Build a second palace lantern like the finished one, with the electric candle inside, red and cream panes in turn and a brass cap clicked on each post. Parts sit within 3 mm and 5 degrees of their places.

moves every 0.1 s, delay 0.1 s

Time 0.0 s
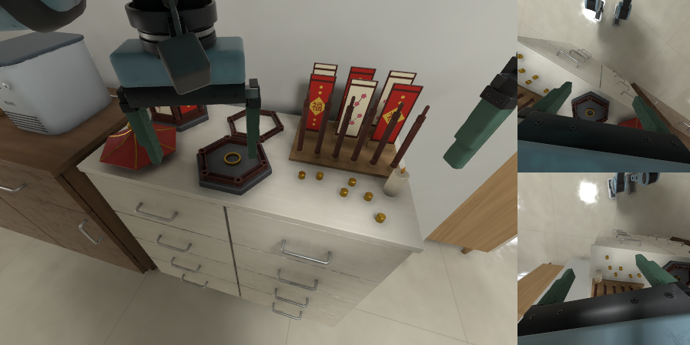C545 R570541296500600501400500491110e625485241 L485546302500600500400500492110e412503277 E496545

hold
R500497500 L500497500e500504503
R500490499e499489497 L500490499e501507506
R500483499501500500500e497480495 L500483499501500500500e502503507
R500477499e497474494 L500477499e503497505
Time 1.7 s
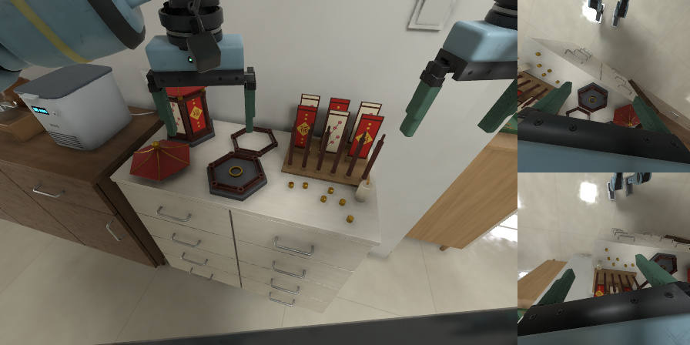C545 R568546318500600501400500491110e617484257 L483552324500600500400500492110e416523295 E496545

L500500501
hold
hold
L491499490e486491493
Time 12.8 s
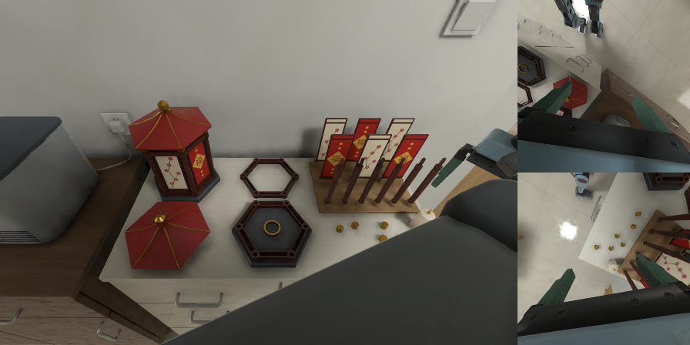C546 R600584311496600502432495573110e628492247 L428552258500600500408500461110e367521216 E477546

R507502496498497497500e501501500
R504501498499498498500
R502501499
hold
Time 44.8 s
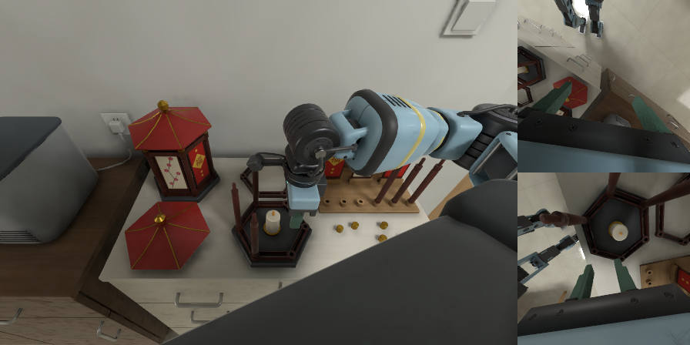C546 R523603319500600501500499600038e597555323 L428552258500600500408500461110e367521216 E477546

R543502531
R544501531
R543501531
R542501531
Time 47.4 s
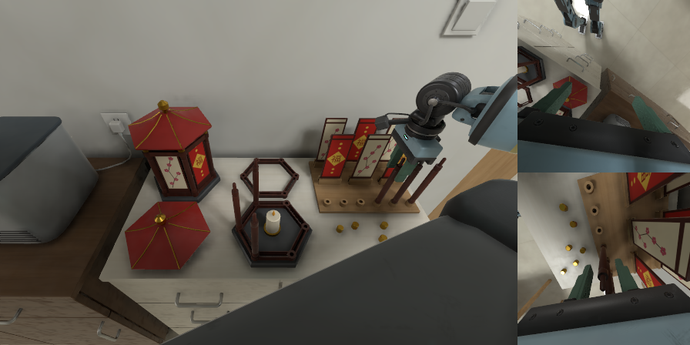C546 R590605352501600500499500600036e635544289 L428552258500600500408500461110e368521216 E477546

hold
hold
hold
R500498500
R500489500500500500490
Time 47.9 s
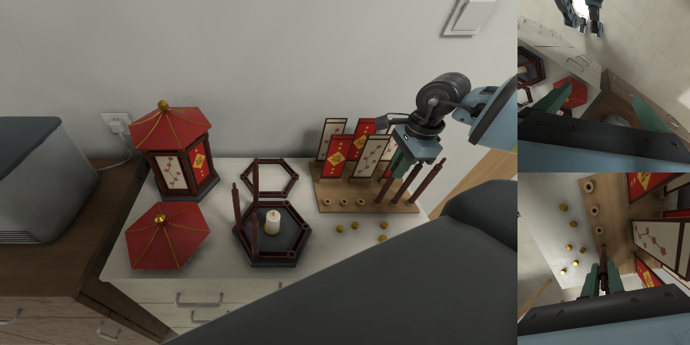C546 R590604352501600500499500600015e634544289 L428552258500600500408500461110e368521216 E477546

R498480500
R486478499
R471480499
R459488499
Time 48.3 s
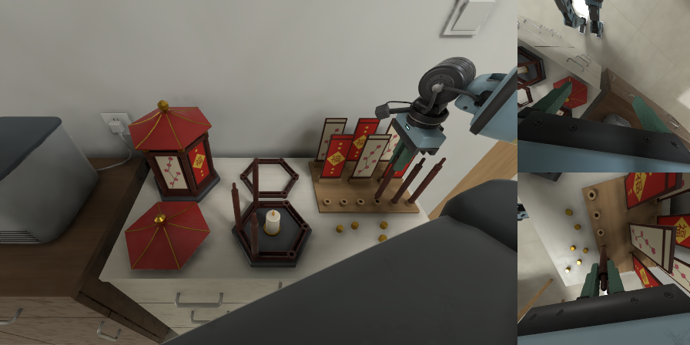C546 R586596352501600500499500600015e634544290 L428552258500600500408500461110e367521216 E477546

R451496498e482503527
R448500498
R448500498
R448501497
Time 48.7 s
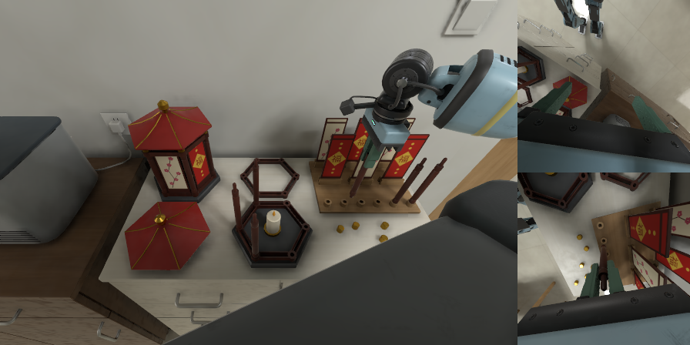C546 R565594350501600500499500600015e626545301 L428551258500600500408500461110e368521216 E477546

R448501498
R449500498
R448500498
R448500498
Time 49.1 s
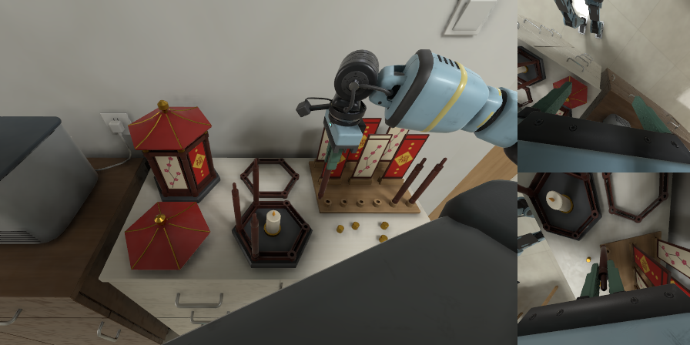C546 R542594349501600500499500600015e613548314 L428551258500600500408500461110e368521216 E477546

R450501498
R463505498
R477510499
R489508500
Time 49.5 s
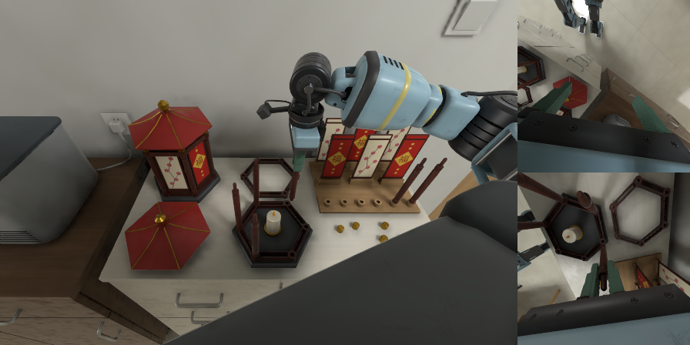C546 R524596348501600500499500600015e597551323 L428551258500600500408500461110e368521216 E477546

R497503500
R500500500
hold
hold
R500501500
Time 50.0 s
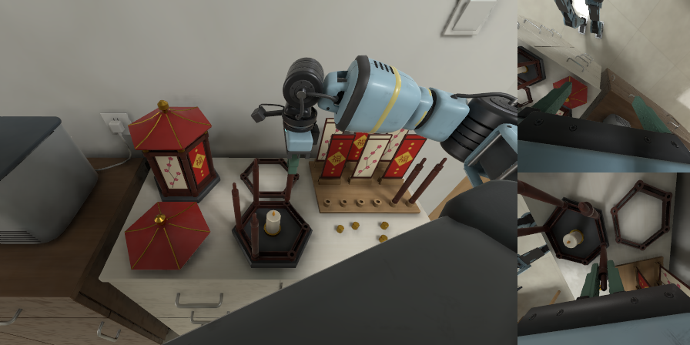C546 R522598348501600500499500600015e594552324 L428551258500600500408500461110e368521216 E477546

R500503500
R500505500
R500505500
R500504500
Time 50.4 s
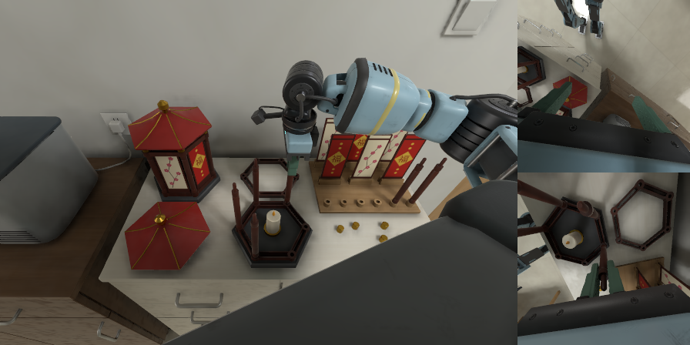C546 R522599348501600500499500600015e594552324 L428551258500600500408500461110e368521216 E477546

R500505500
R500505500
R500505500
R500504500e501498499
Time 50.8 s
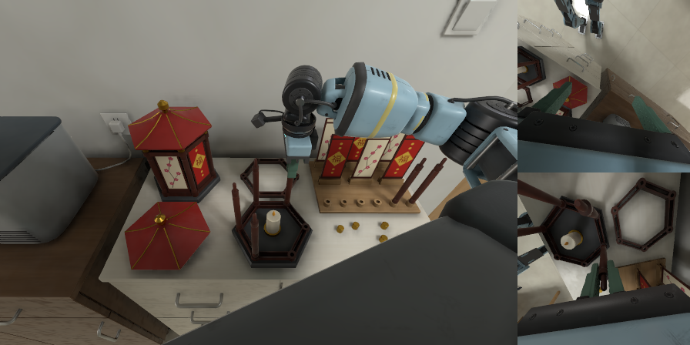C546 R522601348501600500499500600015e594553324 L428551258500600500408500461110e368521216 E477546

R500504500
R500503500
hold
R500500500
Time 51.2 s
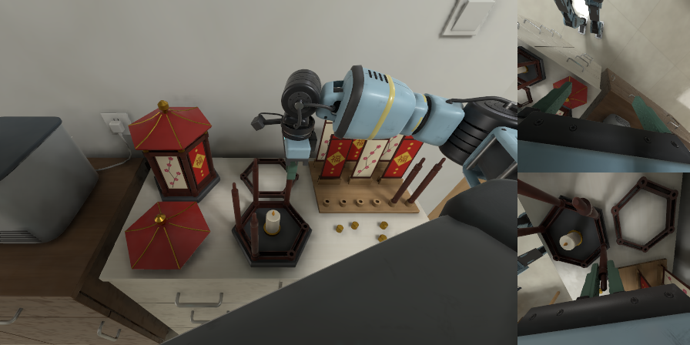C546 R522603348501600500499500600015e594553324 L428552258500600500408500461110e367521216 E477546

hold
hold
hold
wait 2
R500500500500500500523
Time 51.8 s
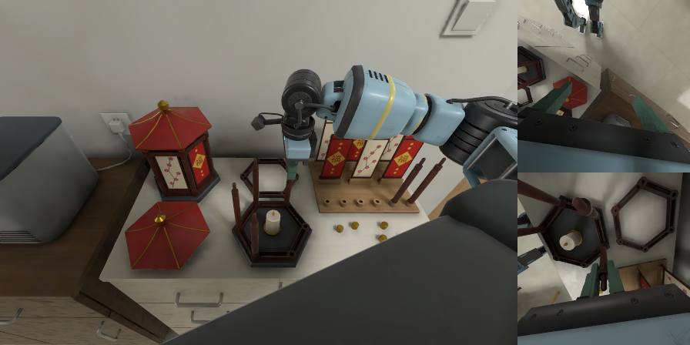C546 R522603348501600500499500600015e594553324 L428552258500600500408500461110e368521216 E477546

hold
hold
hold
R502500500
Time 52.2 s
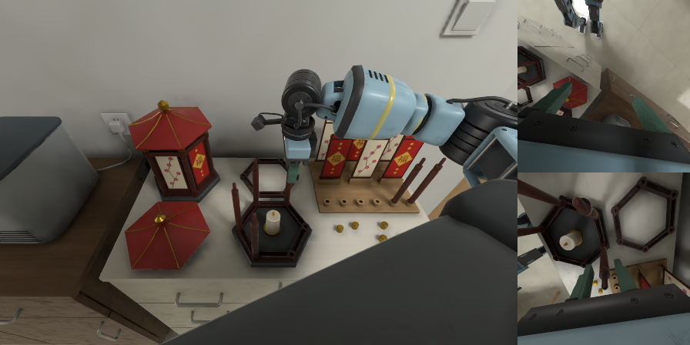C546 R522603348501600500499500600038e594553324 L428552258500600500408500461110e368521216 E477546

R513500500
R527500501
R540501501
R550501502
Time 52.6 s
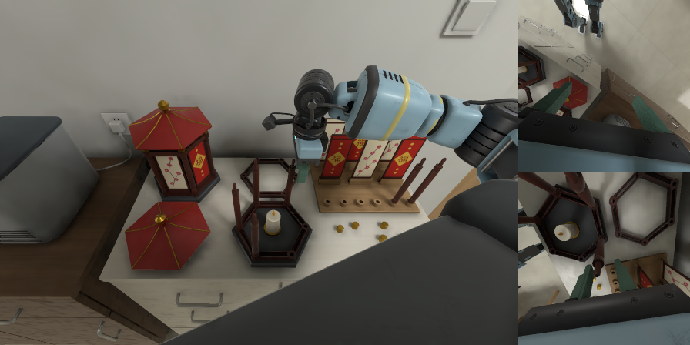C546 R530603348501600500499500600038e600553322 L428552258500600500408500461110e368521216 E477546

R554501502
R555502503
R554502503
R554502503500500500503
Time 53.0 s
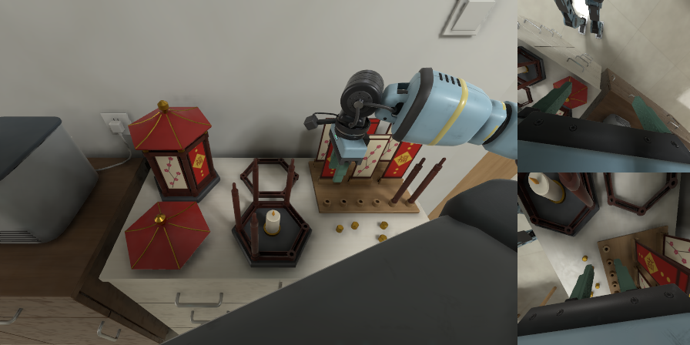C546 R553603350500600500499500600038e617551310 L428552258500600500408500461110e367521216 E477546

R554502503
R554502503
R554502503
R552501502
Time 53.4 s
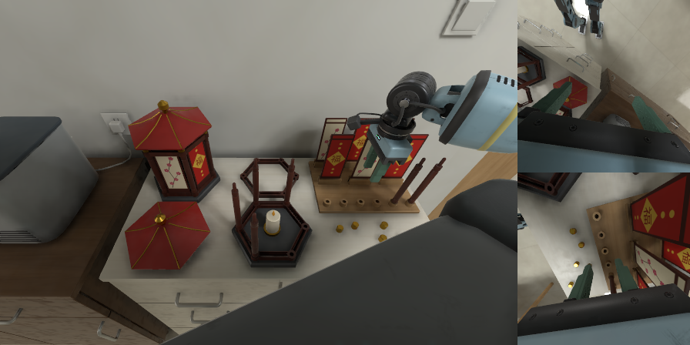C546 R577604351500600500499500600041e629547297 L428552258500600500408500461110e367521216 E477546

R546501501
R535500500
R520500500
R507500501
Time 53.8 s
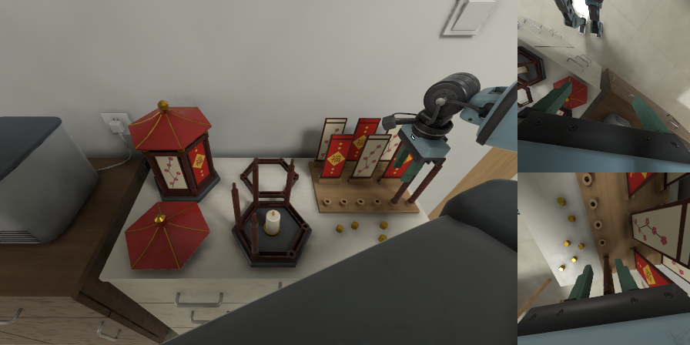C546 R595604352500600500499500600041e635543287 L428552258500600500408500461110e367521216 E477546

R501500500
R500500500
hold
hold
hold
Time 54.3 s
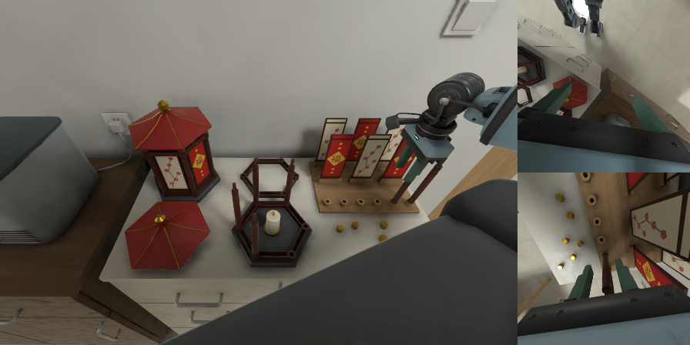C546 R596604352500600500499500600041e636543286 L428552258500600500408500461110e367521216 E477546

R509500500
R518501499
R517501499
R512500499
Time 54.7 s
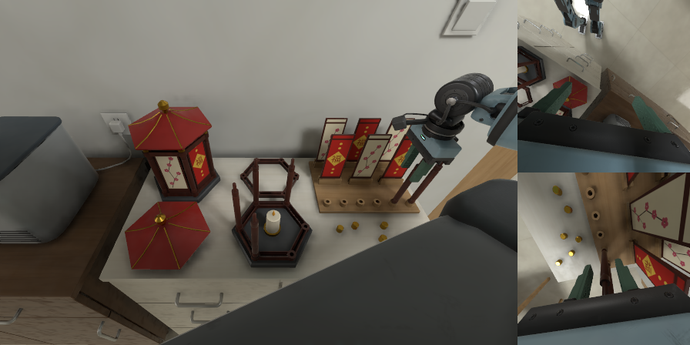C546 R601605352501600500499500600041e637542285 L428552258500600500408500461110e368521216 E477546

hold
R501500500
hold
R500500500500500500469
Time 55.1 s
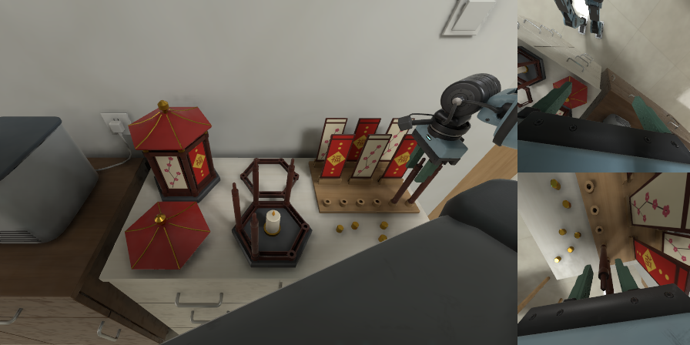C546 R603605352500600500499500600041e638542283 L428552258500600500408500461110e368521216 E477546

hold
hold
hold
hold
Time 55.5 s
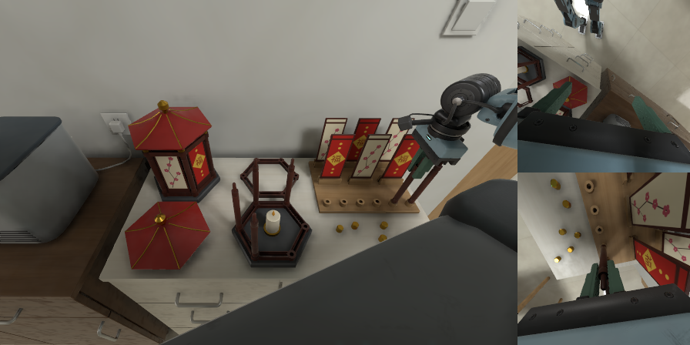C546 R603605352500600500499500600015e638542283 L428552258500600500408500461110e368521216 E477546

hold
R500494500
R500484500500500500490
R493478497
R480478490
